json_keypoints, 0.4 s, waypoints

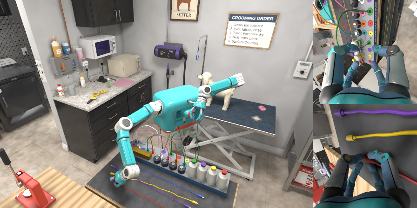R 302 -693 929, -57 -35 -74, 82 -32 -47, 15, tips 0 -12 124, 17 0 124, 0 17 125, -15 0 123. L 323 -93 1211, 28 -53 -80, -88 18 -43, 44, tips 0 29 123, 29 0 123, 0 -29 123, -29 0 123. Base. Camera 1127 -845 1923, -77 42 -48, 49 87 -1
{"right": {"points": [370.4, -651.2, 1018.4, 287.7, -687.6, 937.4, 316.8, -698.9, 920.6], "thumb": [0.0, -12.1, 123.5], "index": [17.2, 0.0, 124.4], "middle": [0.0, 16.8, 124.5], "ring": [-14.8, 0.0, 123.4]}, "left": {"points": [288.9, -29.3, 1307.1, 294.5, -86.9, 1197.2, 351.2, -98.6, 1225.0], "thumb": [0.0, 28.8, 122.9], "index": [28.7, 0.0, 122.9], "middle": [0.0, -28.7, 123.2], "ring": [-28.5, 0.0, 122.9]}, "base": [0.0, 0.0, 0.000]}

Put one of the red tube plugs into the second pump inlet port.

{"right": {"points": [370.8, -651.5, 1015.5, 291.8, -689.3, 932.4, 313.4, -697.7, 919.9], "thumb": [0.0, -2.7, 122.7], "index": [17.6, 0.0, 122.9], "middle": [0.0, 16.2, 123.0], "ring": [-6.2, 0.0, 122.5]}, "left": {"points": [289.0, -29.4, 1307.0, 294.7, -87.0, 1197.2, 351.2, -98.7, 1224.8], "thumb": [0.0, 28.9, 122.8], "index": [29.3, 0.0, 123.1], "middle": [0.0, -28.5, 123.1], "ring": [-28.8, 0.0, 122.9]}}
